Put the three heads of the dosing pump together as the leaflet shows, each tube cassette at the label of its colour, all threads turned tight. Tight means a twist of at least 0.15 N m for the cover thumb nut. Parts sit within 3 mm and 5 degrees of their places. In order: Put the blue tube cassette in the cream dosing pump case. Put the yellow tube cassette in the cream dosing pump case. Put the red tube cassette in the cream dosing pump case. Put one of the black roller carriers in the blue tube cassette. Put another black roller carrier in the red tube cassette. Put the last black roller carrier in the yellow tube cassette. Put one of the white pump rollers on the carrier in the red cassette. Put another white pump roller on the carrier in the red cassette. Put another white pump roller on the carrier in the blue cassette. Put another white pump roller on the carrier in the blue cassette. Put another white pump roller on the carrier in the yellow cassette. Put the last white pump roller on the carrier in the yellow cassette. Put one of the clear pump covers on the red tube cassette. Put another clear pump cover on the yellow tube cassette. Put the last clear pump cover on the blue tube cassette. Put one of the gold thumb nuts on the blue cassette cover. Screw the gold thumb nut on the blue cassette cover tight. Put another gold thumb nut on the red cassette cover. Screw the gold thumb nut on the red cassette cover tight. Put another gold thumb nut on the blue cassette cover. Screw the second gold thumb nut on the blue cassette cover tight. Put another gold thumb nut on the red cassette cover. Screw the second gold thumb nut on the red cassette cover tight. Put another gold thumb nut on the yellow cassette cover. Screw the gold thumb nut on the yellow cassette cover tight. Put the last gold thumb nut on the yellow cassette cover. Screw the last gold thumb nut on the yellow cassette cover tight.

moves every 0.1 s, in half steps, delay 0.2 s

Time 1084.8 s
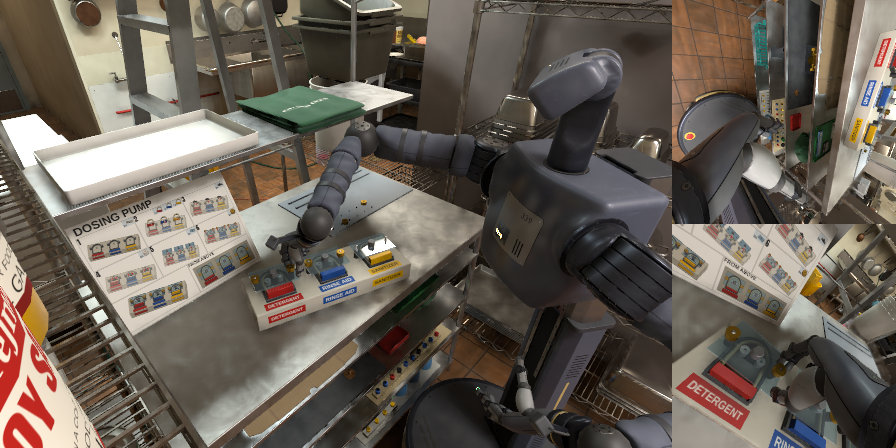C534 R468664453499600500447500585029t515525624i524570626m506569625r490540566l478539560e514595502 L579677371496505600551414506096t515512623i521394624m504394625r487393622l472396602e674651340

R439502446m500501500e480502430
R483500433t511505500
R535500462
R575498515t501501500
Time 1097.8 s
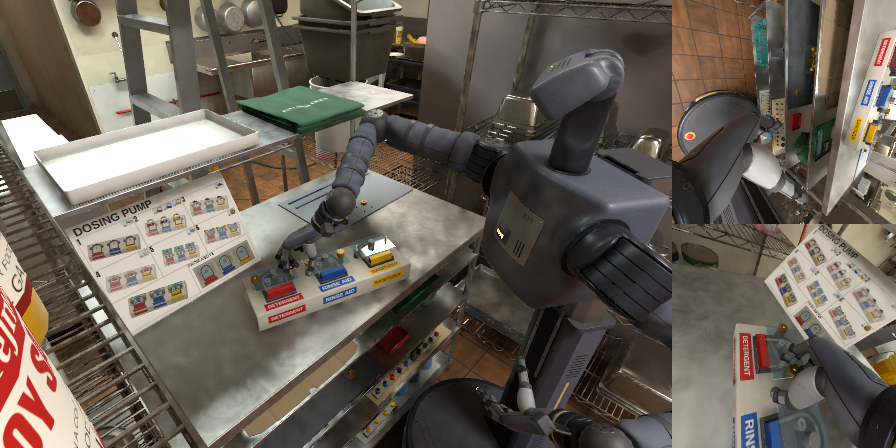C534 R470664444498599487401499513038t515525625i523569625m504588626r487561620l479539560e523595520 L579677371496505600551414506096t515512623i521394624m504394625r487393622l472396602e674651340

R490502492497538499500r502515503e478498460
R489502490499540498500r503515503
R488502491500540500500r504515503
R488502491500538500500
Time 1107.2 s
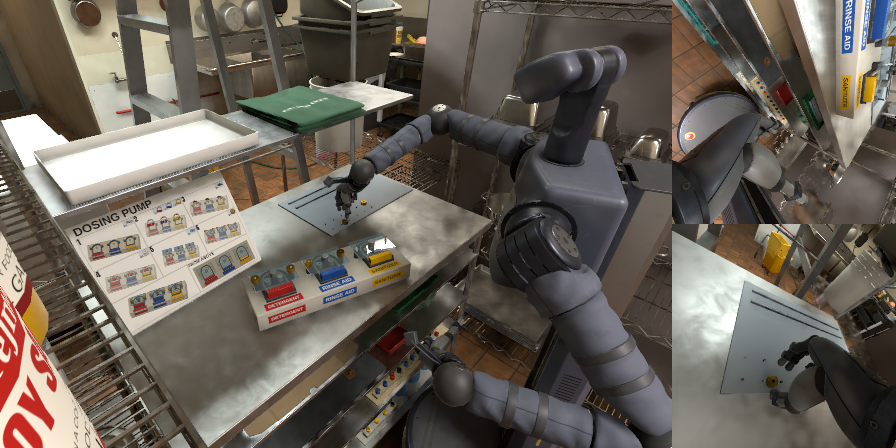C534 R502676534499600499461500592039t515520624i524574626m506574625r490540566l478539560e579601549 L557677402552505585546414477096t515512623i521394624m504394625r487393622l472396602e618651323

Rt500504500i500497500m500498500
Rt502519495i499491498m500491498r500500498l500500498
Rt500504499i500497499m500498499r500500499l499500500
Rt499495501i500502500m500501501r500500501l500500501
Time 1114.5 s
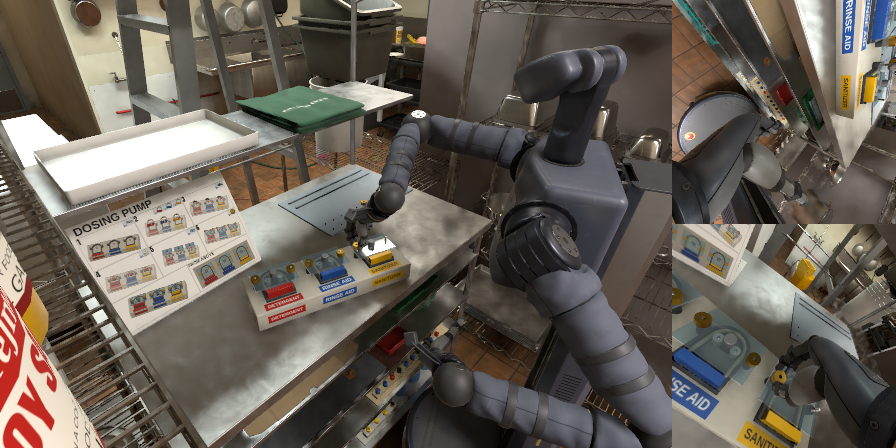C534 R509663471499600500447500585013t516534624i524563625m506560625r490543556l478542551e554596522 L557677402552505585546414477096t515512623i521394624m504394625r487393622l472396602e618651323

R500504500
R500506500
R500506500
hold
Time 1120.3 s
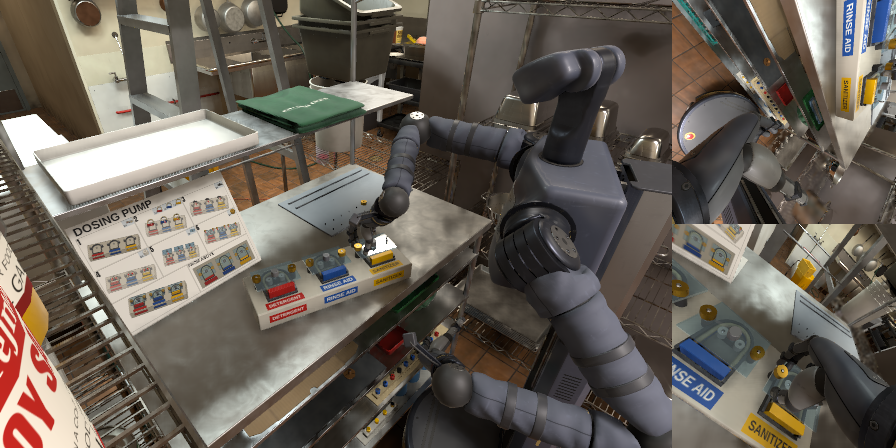C534 R513665475500600500447500585029t515525625i524569625m506569625r490540566l478539559e555597524 L557677403552505585546414477096t515512623i521394624m504394625r487393622l472396602e618651323

R425500466
R458500439m500501500
R507500442t509509499m500501500e478500457
R557500486t502502500
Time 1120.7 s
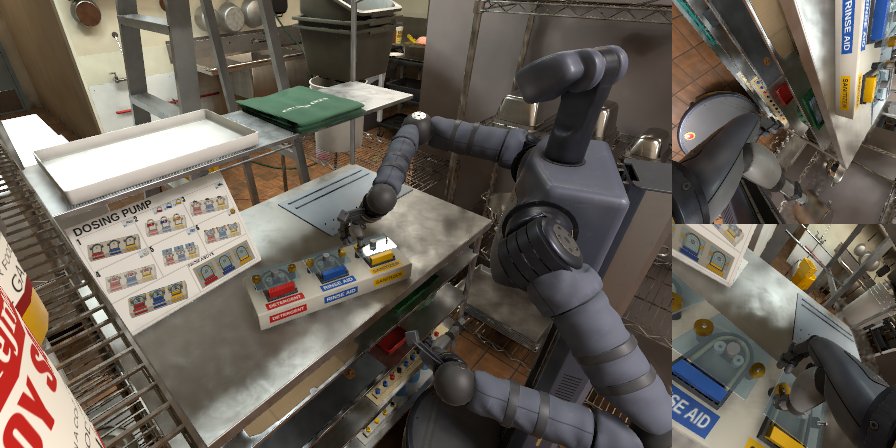C534 R504665469501600500447500585030t514523625i524569625m506568625r490540566l478539559e552598518 L557677402552505585546414477096t515512623i521394624m504394625r487393622l472396602e618651323

R577498538
R543502564t499499500m499496499
R500502562m499494499
R483498536
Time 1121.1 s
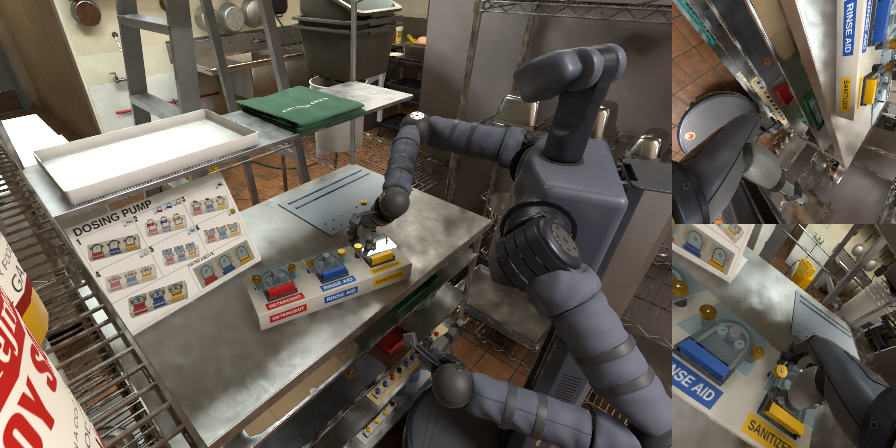C534 R513665475500600500447500585030t515525624i524569625m506570625r490540566l478539559e555597524 L557677403552505585546414477096t515512623i521394624m504394625r487393622l472396602e618650324

R489500510m500499500
Rm500501500
Rm500501500
R495500496
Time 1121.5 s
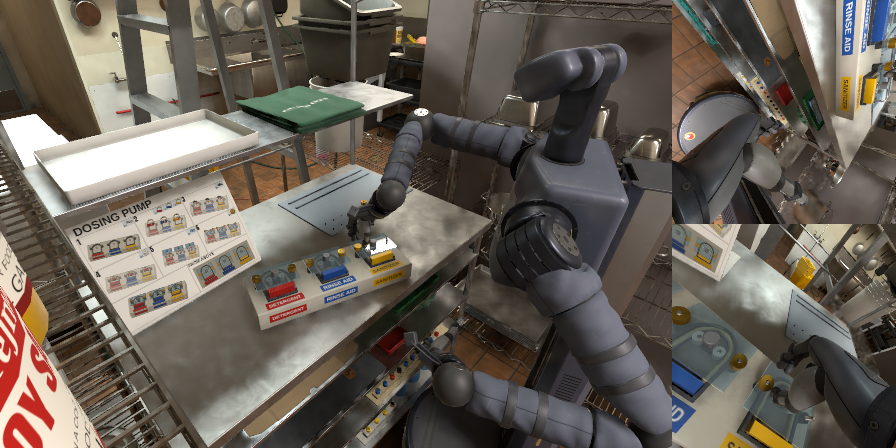C534 R511665478500600500447500585029t515525624i524569625m506568625r490540566l478539559e557597527 L557677402552505585546414477096t515512623i521394624m504394625r487393622l472396602e618650324

R462500476e480496467
R436500453
R458498437
R507498442t511509500
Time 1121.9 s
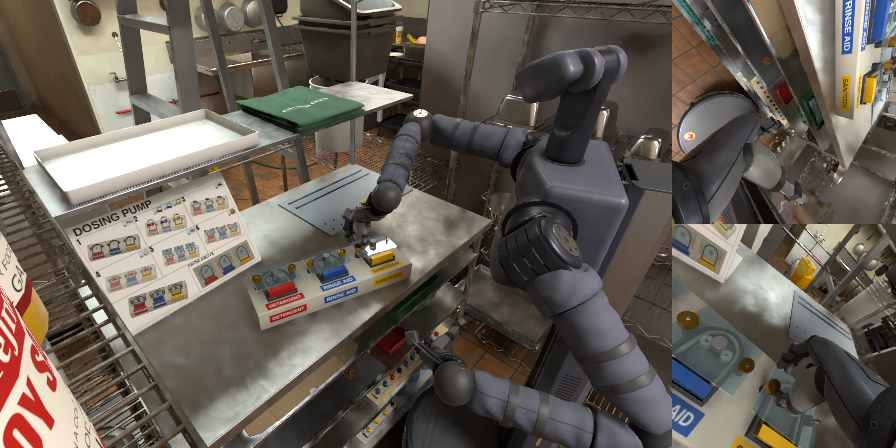C534 R506665473501600500446500584036t506517624i524568625m506569625r490540566l478539559e554597521 L558677403552505585546414477096t515512623i521394624m504394625r487393622l472396602e618651323

R557500486t503503500
R576498537t500501500
R543500564e531490556
R493502558m499493498e524486539
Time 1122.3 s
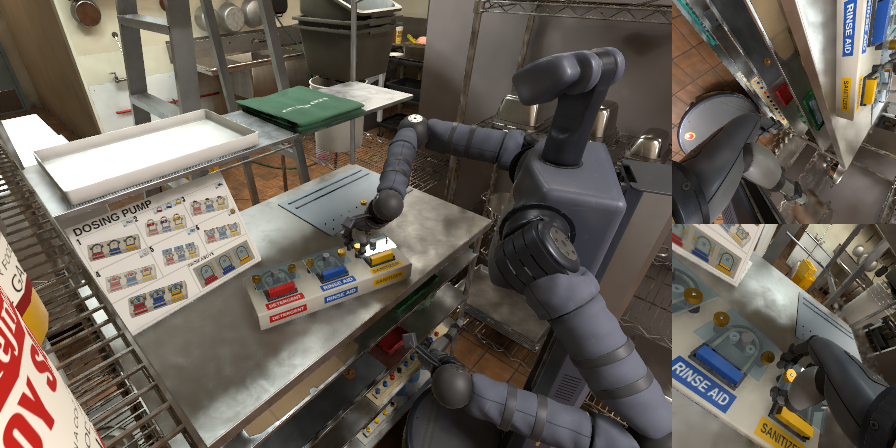C534 R513665471500600500446500584032t516525624i525573626m506572626r490540566l478539559e554598521 L557677402552505585546414477096t515512623i521394624m504394625r487393622l472396602e618651323

R444500512m500498500
R426500464
R458498437m500501500
R506500443t510508500
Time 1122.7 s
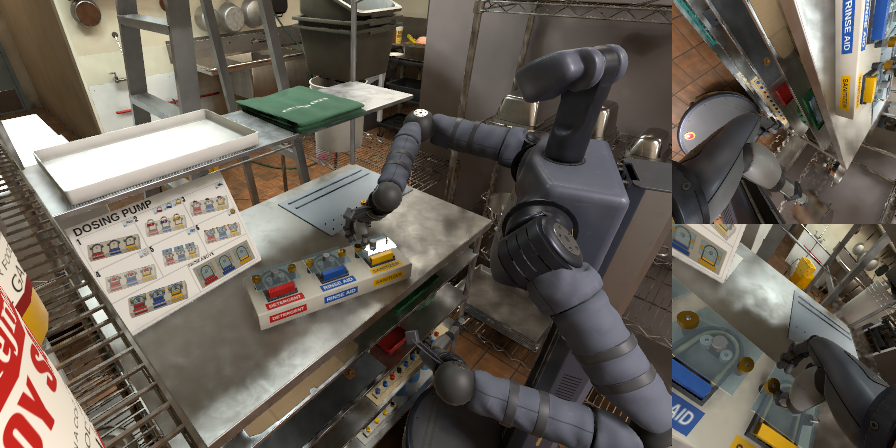C534 R506665473501600500446501584036t507518624i524569625m506568625r490540566l478539559e554597521 L558677403552505585546414477096t515512623i521394624m504394625r487393622l472396602e618650323

R557500486t502502500
R576498537e525490547
R543500564m499495499
R494500557
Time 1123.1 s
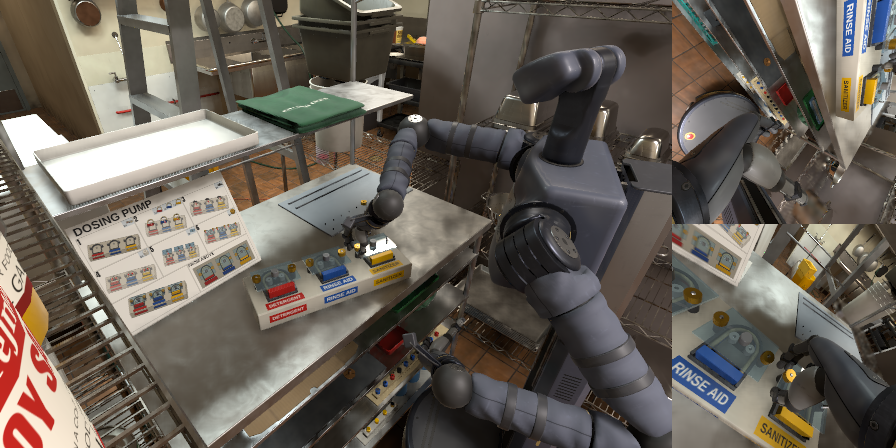C534 R513665471500600500446500584032t515525624i525573626m506571626r490540566l478539559e554597521 L557677402552505585546414477096t515512623i521394624m504394625r487393622l472396602e618651323

R444498512
R424500465
R458500437
R509500442t509509500
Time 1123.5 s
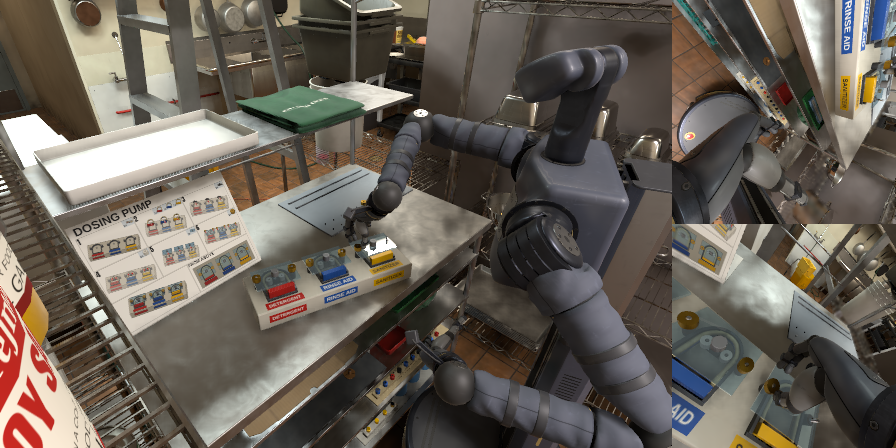C534 R504664471500600500447500585033t512520625i524569625m506569625r490540566l478539559e554597521 L558677402552505585546414477096t515512623i521394624m504394625r487393622l472396602e618651323

R557500486t502503500e503494503
R576498537t500501500
R545500565
R493500558
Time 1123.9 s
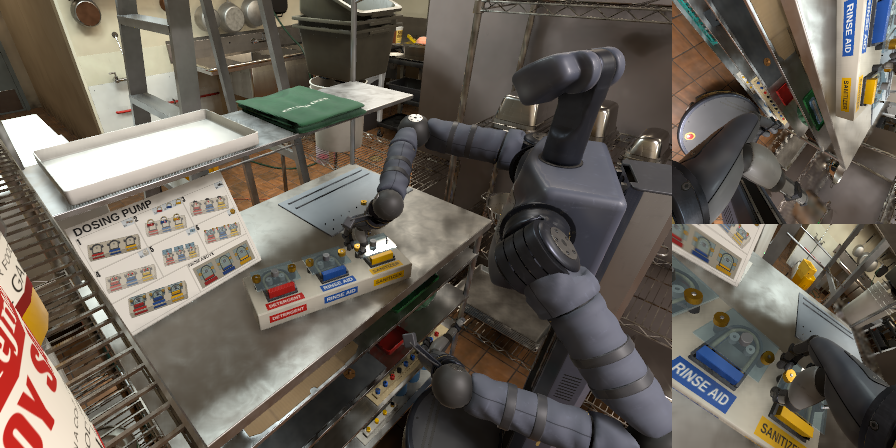C534 R513665471500600500446500584032t515525625i525573626m507571626r490540566l478539559e554597521 L557677402552505585546414477096t515512623i521394624m504394625r487393622l472396602e618651323

R444500512t500499500
R426502464
R457500436t506501500e467500441
R502498437t516507501
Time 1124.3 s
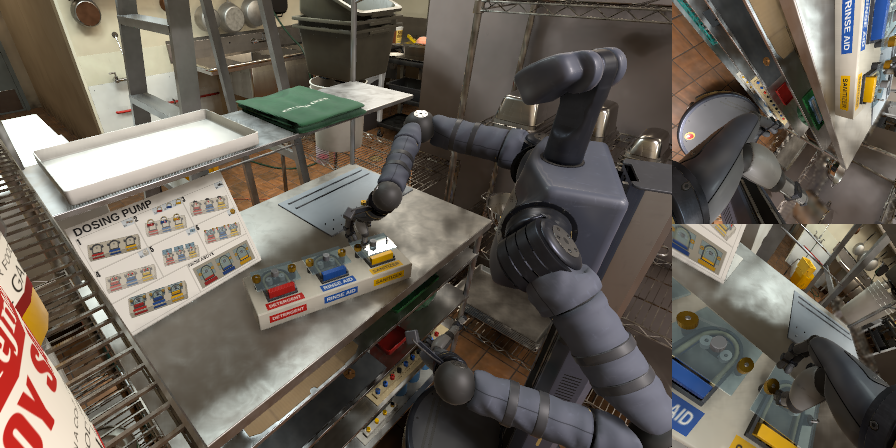C534 R505665472501600500446500584035t507519625i524569625m506569625r490540566l478539559e554598521 L558677403552505585546414477096t515512623i521394624m504394625r487393622l472396602e618651323

R554500483t505504500
R576500537499498502500t501501500
R540500567500484500500
R491500562499470497500m499493498
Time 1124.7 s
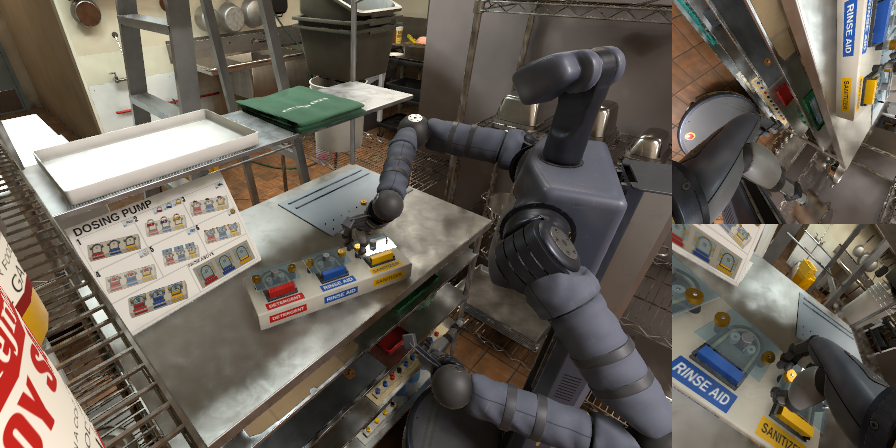C534 R513665471500600500444500583032t516525625i525573626m507571626r490540566l478539559e554597521 L557677402552505585546414477096t515512623i521394624m504394625r487393622l472396602e618651323

R447498506501464498500m500499500e507484510
R433500450500462500500
R474500427499460502500
R528500449502462501500t508508500
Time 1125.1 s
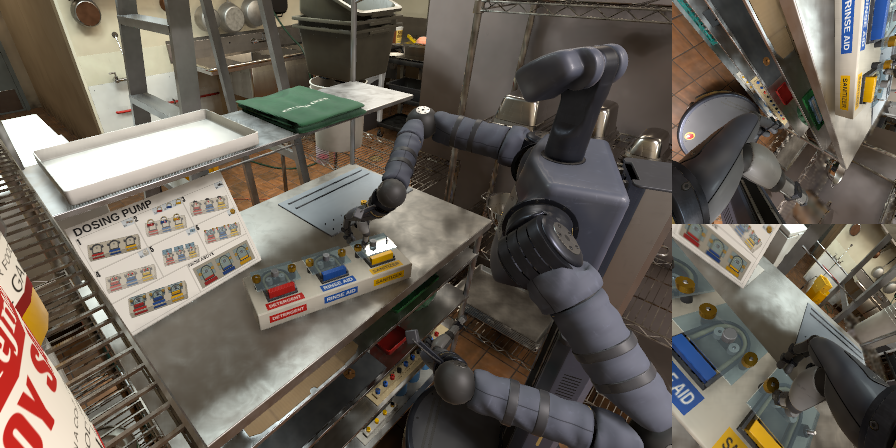C534 R504665470500600500424500565033t512521625i524569625m506569625r490540566l478539559e556595525 L557677402552505585546414477096t515512623i521394624m504394625r487393622l472396602e618650324

R556498512500462500500
R551498561497460501500t500501500e569482589
R505500566498460499500t499500500e563484573
R461500537498464499500e534494535
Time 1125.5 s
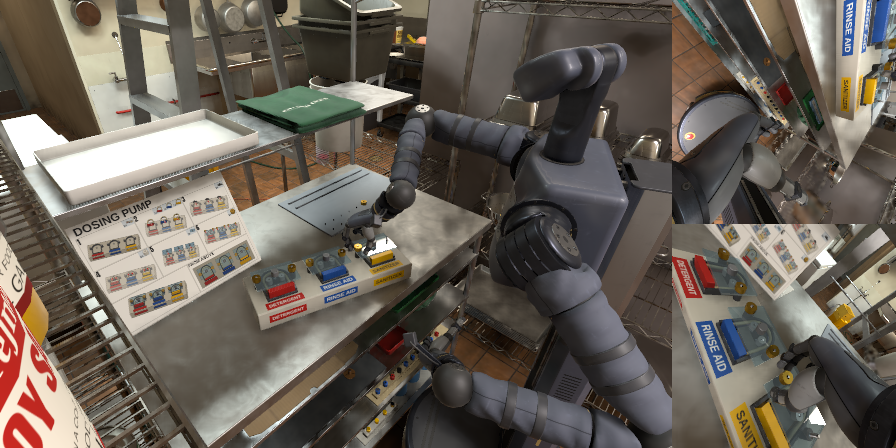C534 R512665472500600501410500543030t516525625i524571626m507570626r490540566l478539559e563593534 L557677402552505585546414477096t515512623i521394624m504394625r487393622l472396602e618650324

R467498491500478500500
R499498460
R510484465
R508472482497500501500t503501500
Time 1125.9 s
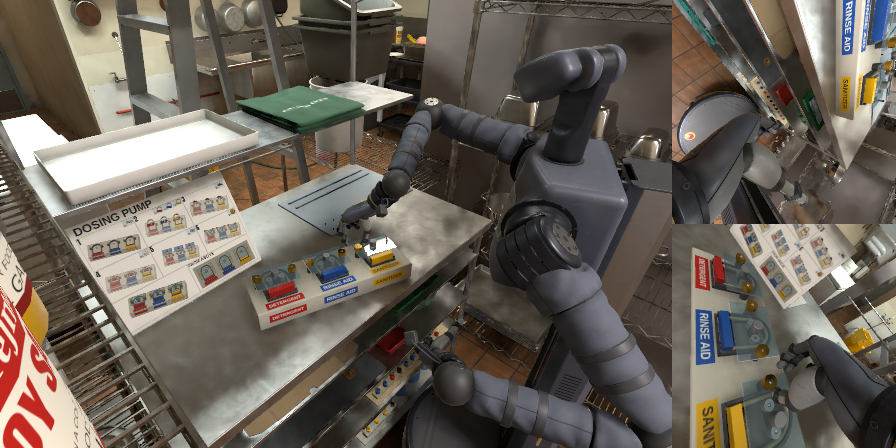C534 R508665473501600500404501527030t512524625i524569625m506569626r490540566l478539559e565592537 L557677402552505585546414477096t515512623i521394624m504394625r487393622l472396602e618650324

R524480476485500504500
R542492462473500507500
R531498470480500506500e511512514
hold
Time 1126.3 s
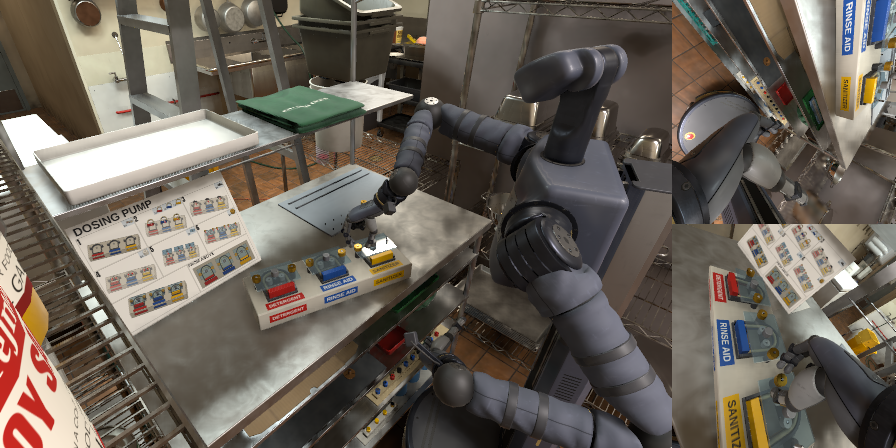C534 R513661466497599490404500526029t515525625i524569625m506569626r490540566l478539559e567593538 L557677402552505585546414477096t515512623i521394624m504394625r487393622l472396602e618650323

R500500496
hold
R500500500
hold
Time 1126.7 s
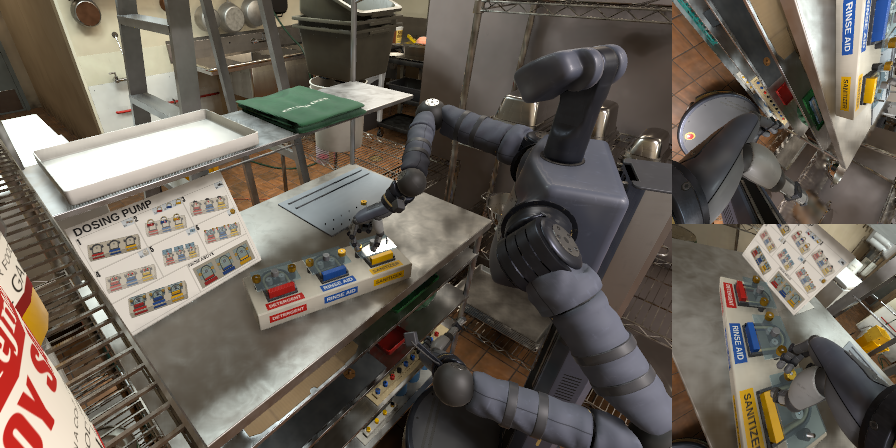C534 R514660464496599487404500527029t515525625i524569625m506569626r490540566l478539559e567593539 L557677402552505585546414477096t515512623i521394624m504394625r487393622l472396602e618650324

Rm498510500r500499505
Rm498512501r499501508
Rm498512501r499502508
Rm499513501r500503508
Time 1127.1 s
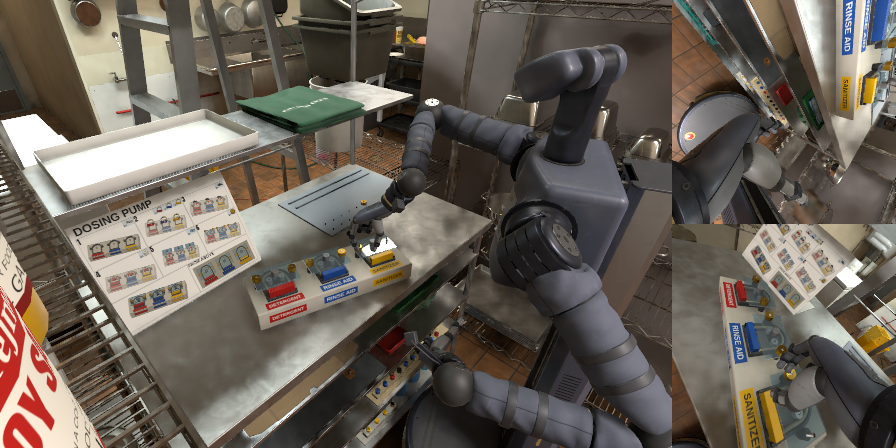C534 R515660465496599487404500527033t515525625i524569625m505577626r490539570l478539559e567593539 L557677402552505585546414477096t515512623i521394624m504394625r487393622l472396602e618650324

Rm500512500r500502507
Rm500511499r500501506
Rm500508499r500499505
Rm500504499r500499504
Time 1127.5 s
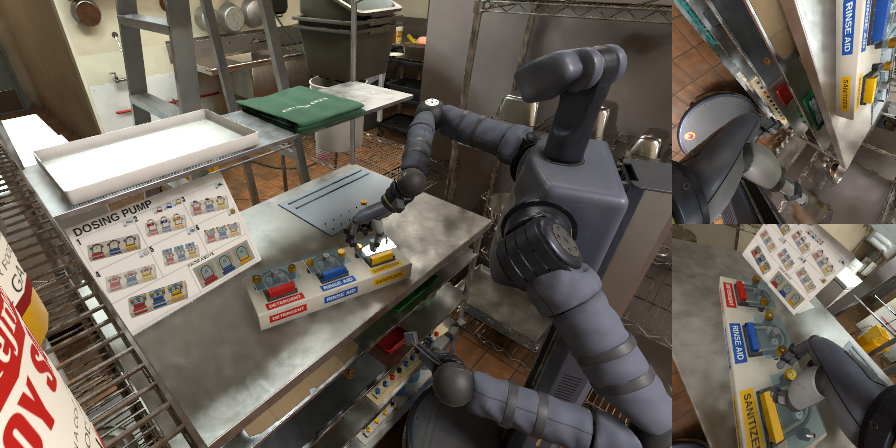C534 R515660465496599487404500527041t515525625i524569625m504593626r489542581l478539559e567593539 L557677402552505585546414477096t515512623i521394624m504394625r487393622l472396602e618650324

Rr500499504
Rr500499504
Rr500499504
Rr500500504
Rr500500504
Rr500499504
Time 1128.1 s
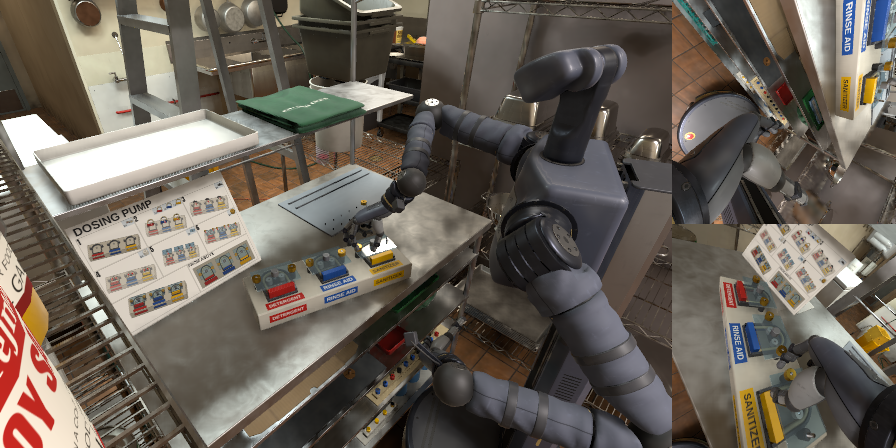C534 R515660465496599487404500527042t515525625i524569625m504596625r490540589l479539559e567593539 L557677402552505585546414477096t515512623i521394624m504394625r487393622l472396602e618650324

Rr500500504
Rr500500504
Rr500501505
Rr500501505
Rr500501505
Rr500501504
